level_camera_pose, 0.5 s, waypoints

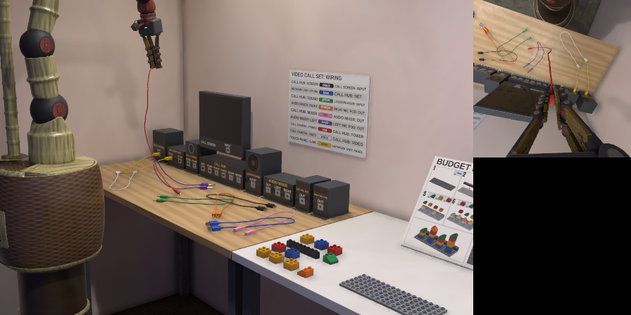R -329 136 2428, 12 98 17, -83 1 56, 11. Base. Camera 1451, 0 21 98, 100 0 0
R418534857512598517417501556011 B500500500

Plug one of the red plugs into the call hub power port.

R418498857511598517415500553000
